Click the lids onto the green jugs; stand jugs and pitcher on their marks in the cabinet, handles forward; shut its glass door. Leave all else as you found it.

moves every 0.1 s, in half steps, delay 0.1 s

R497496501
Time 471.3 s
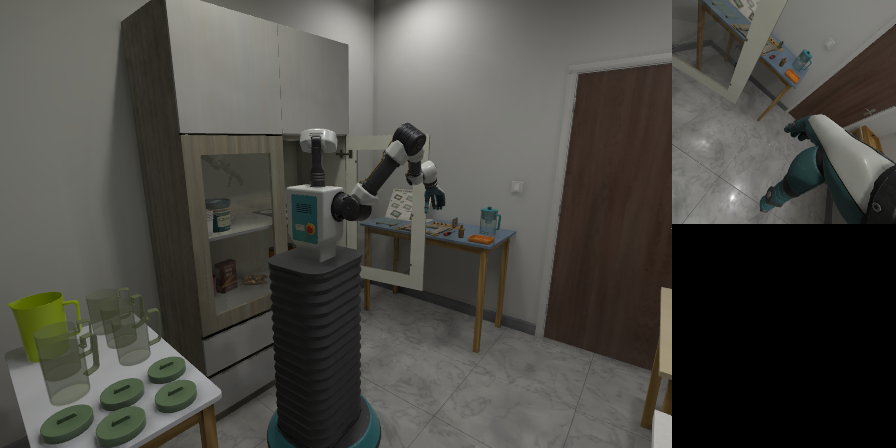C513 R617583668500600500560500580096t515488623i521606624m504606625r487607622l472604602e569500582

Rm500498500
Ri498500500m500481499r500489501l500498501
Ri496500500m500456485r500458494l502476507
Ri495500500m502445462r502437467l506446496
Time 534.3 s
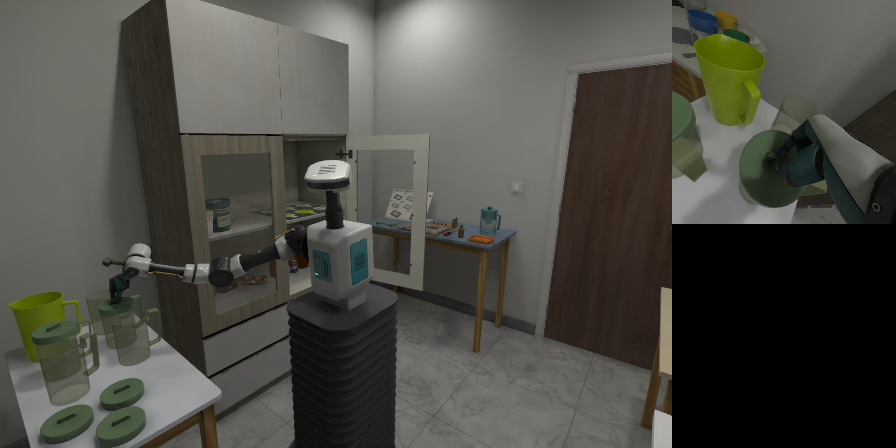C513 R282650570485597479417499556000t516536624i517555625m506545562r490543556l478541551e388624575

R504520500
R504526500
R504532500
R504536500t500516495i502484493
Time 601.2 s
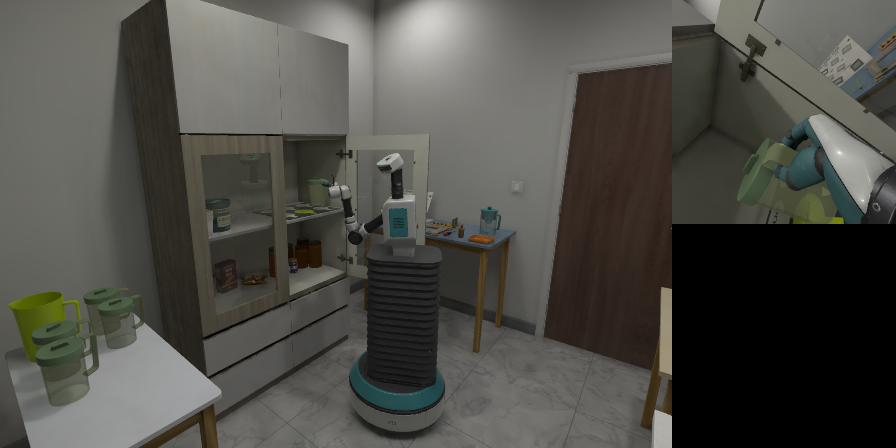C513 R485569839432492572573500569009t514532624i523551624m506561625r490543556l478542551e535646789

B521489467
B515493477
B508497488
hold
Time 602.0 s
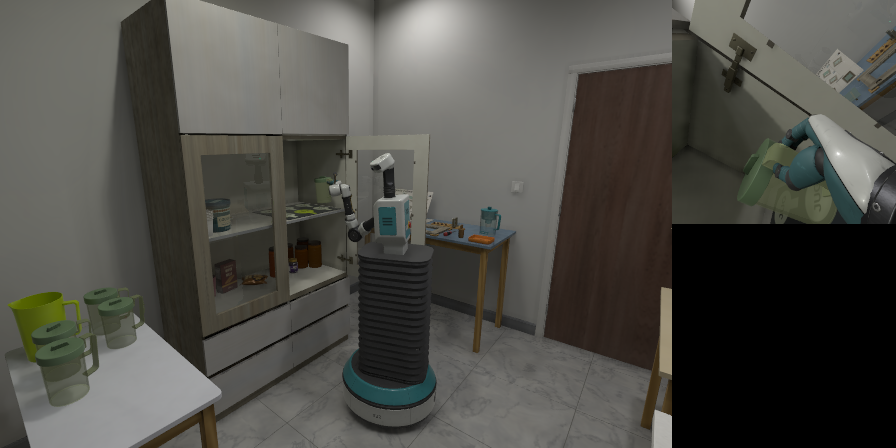C513 R492568856440491579580500560009t514532624i523551624m506561625r490543556l478542551e536647802

hold
hold
hold
R491500512501498503500
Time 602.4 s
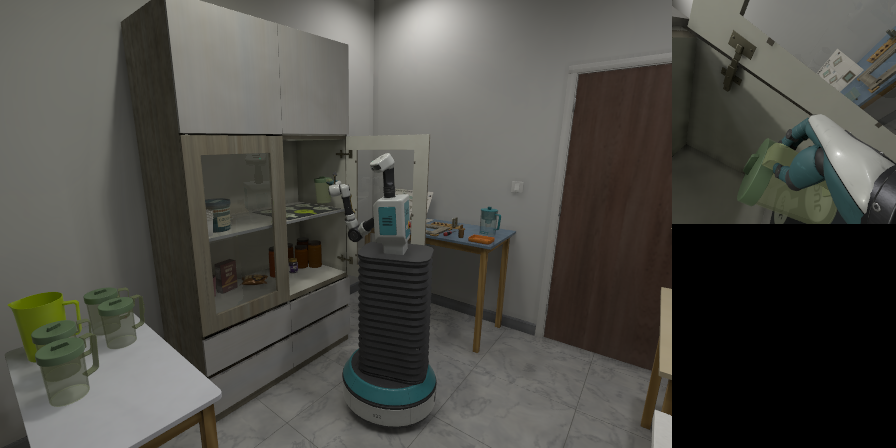C513 R492569857440492580580500560009t514532624i523551624m506561625r490543556l478542551e536646802

R477508532501494503500
R461516556499490502500
R453518570499488504500
R447520580500488504500
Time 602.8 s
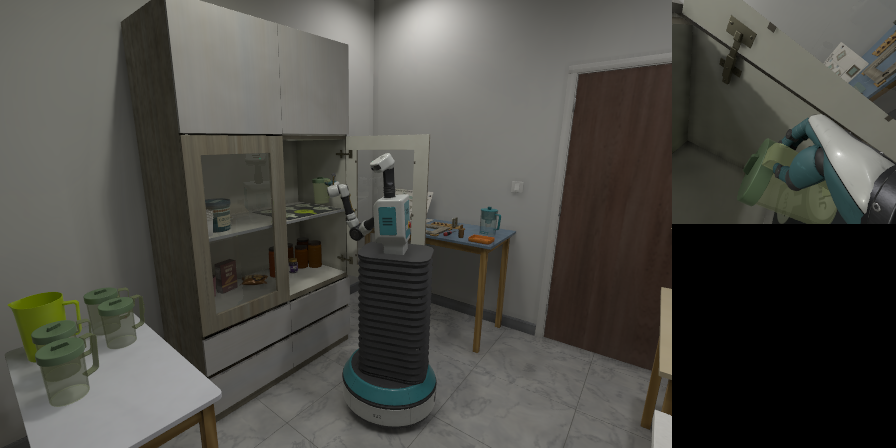C513 R487571863437491577578501563009t514532624i523551624m506561625r490543556l478542551e539645808

R444520581500488504500
R444516581500488504500
R447512585500490504500
R448508587
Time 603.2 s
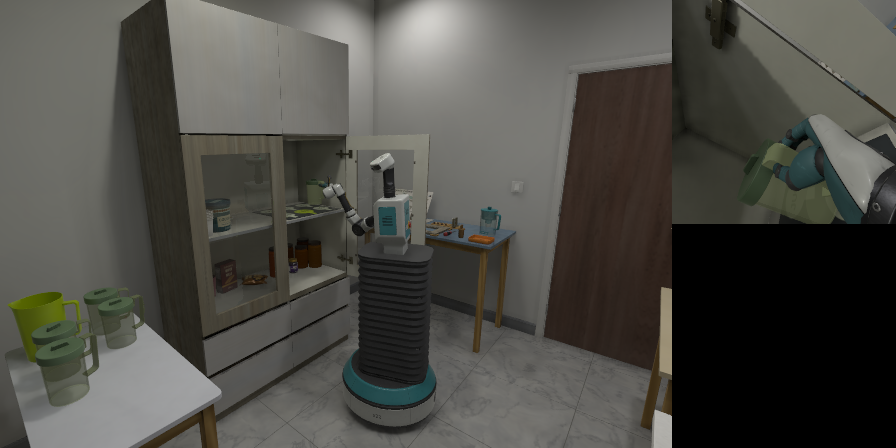C513 R475576881431489572572504569009t514532624i523551624m506561625r490543556l478542551e543639817

R449504585
R448500578
R446500571
R444500562
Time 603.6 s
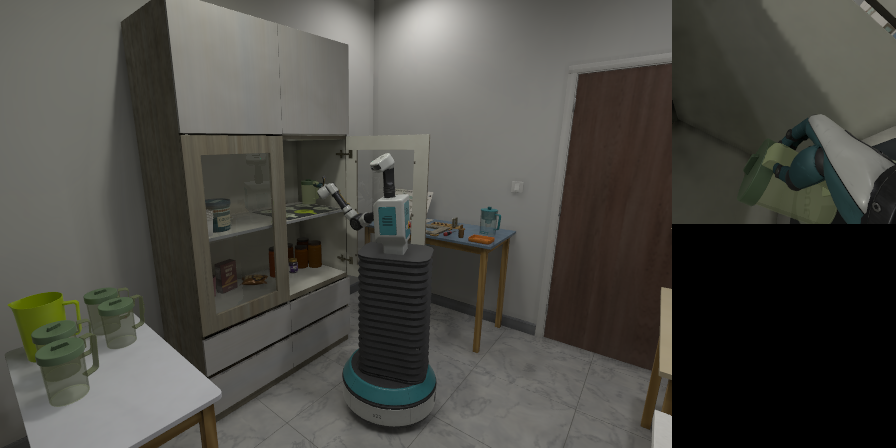C513 R464578899430489571571504571009t514532624i523551624m506561625r490543556l478542551e539630820

R446502550
R460508531
R476514516
R490520505
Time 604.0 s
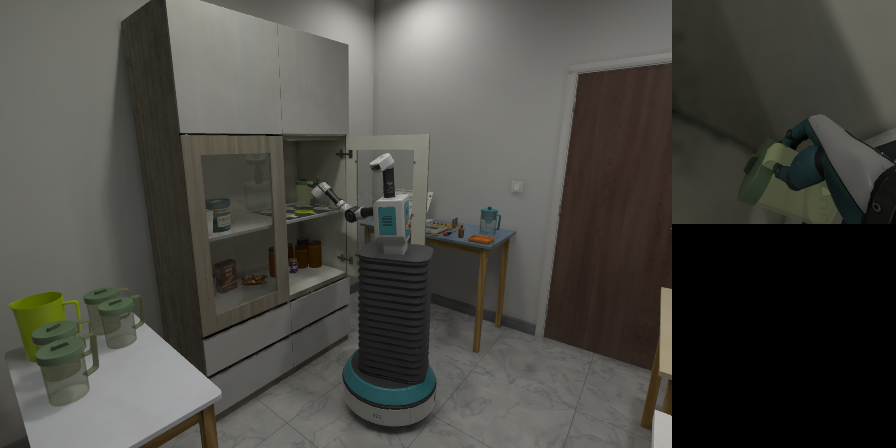C513 R454580911430489571571505571009t514532624i523551624m506561625r490543556l478542551e532617819

R498518499
R502512494
R502500494
hold
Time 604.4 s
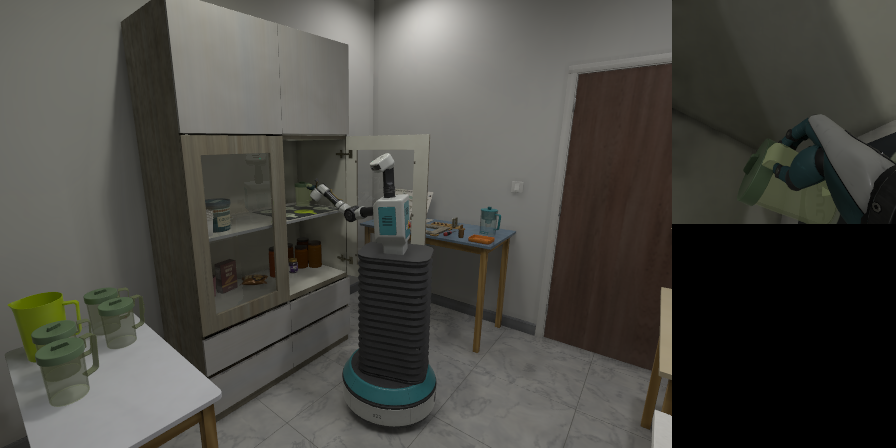C513 R452584912430488570570504571009t514532624i523551624m506561625r490543556l478542551e531617819

hold
Rt502514496i499498499m500493497r500500501
Rt502503499i501508501m500501499r500500503l501498502
Rt501492500i501516501m500510500r500498508l500499505
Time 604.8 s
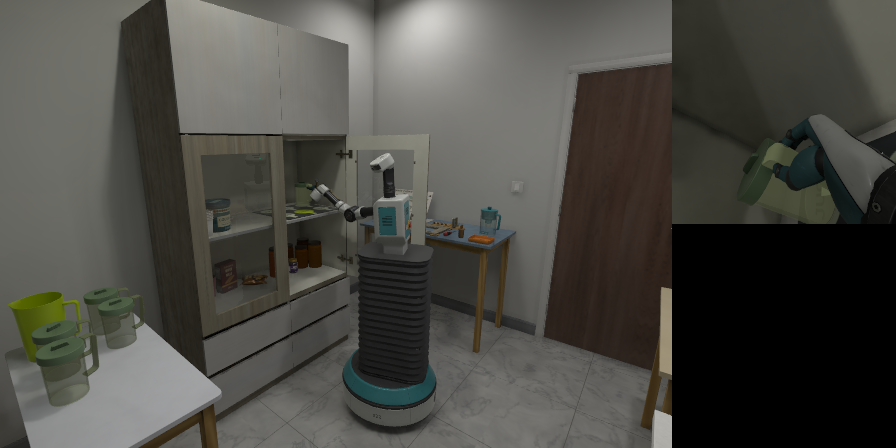C513 R452584912430489570570504571010t514532624i523552624m506561625r490542556l478542551e531617819

Rt501487501i501518501m500513500r500499506l500498505
Rt500487501i500516501r500499503
Ri500509500r500500502l500500502
Rr500500502l501500502
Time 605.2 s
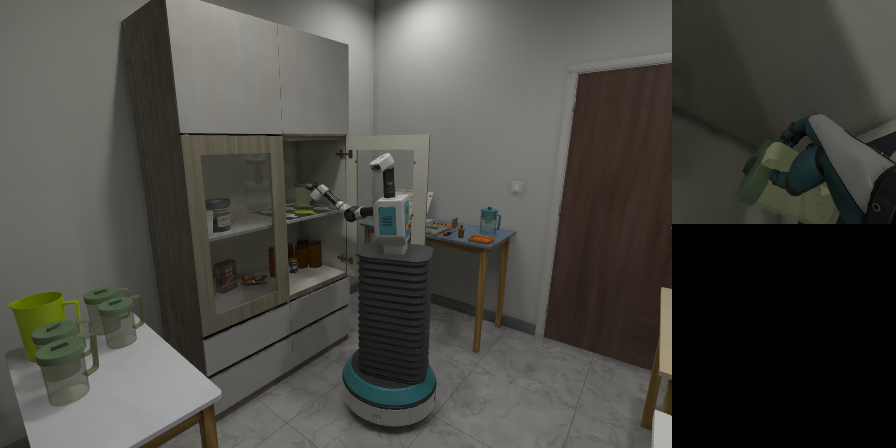C513 R452584912430488570570504571038t515521625i524572626m506574625r490541563l478539556e531617819

Ri500501500r500500502
Rr500500502l501500502
hold
R511496489t500498500i500502500m500502500r500499501
R525494475
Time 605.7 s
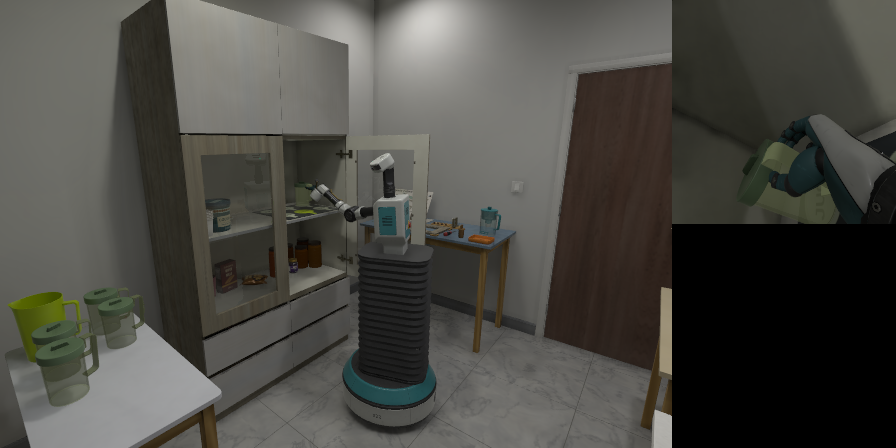C513 R452584912430488570570504571041t515519624i524575625m506574625r490541566l479539559e531617819

R538494463
R547492456
R557492460
R567494471
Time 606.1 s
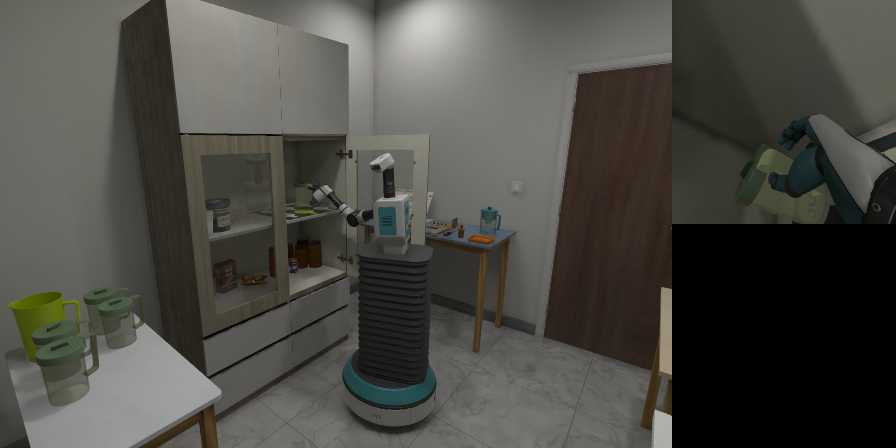C513 R459584906430489570570504571044t515517624i524576625m506576625r490540566l479539559e537627820

R571498466500506500500
R568504447501514498500
R552508422501524496500
R534512402500530496500
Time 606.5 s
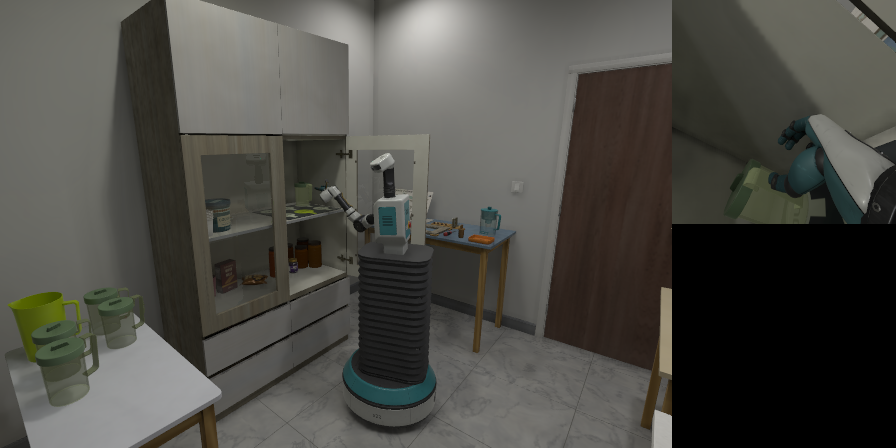C513 R473584898433489573573504568044t515517624i524577625m506576625r490540566l479539559e547636822

R520512394500534496500
R518512395501534496500
R515510413501528496500
R512506438501520498500
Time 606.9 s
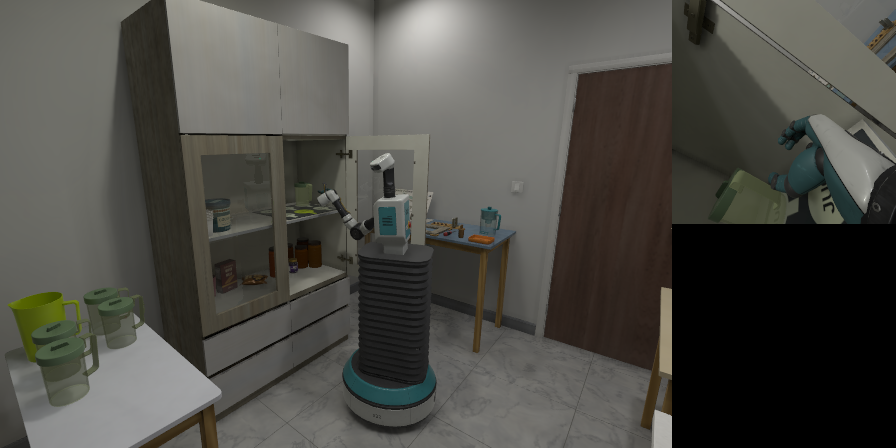C513 R479587879450491586586501551044t515517624i524577625m506576625r490540566l479539559e539646806

R508502462500514500500
hold
hold
hold
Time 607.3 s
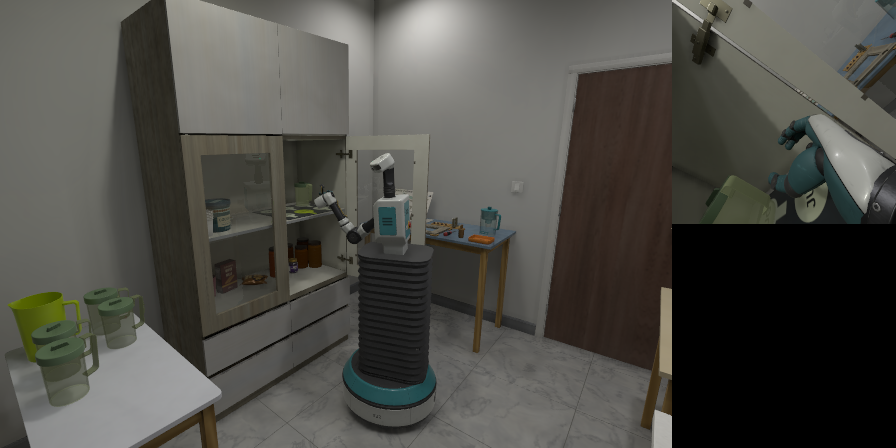C513 R481589870459492591591500541044t515517624i524577625m506576625r490540566l479539559e534648796

hold
hold
B497504506
B492509517
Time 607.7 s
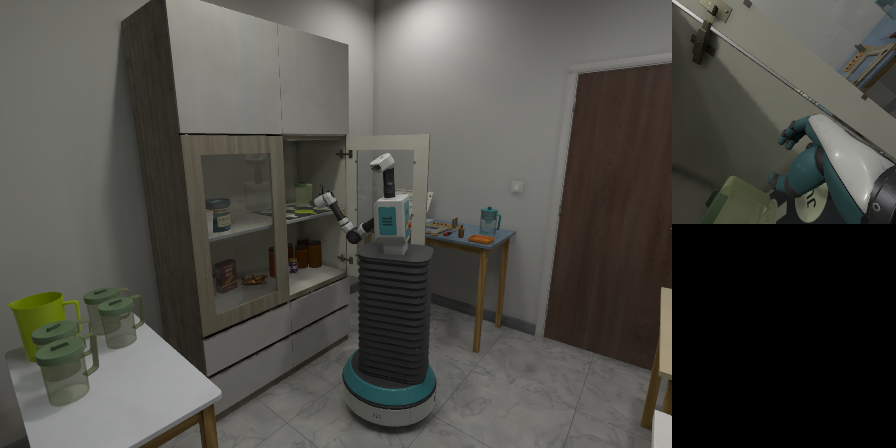C513 R481589870459492591591500541044t515517624i524577625m506576625r490540566l479539559e534648796

B486516529
B481523540
B475529551
B471533560
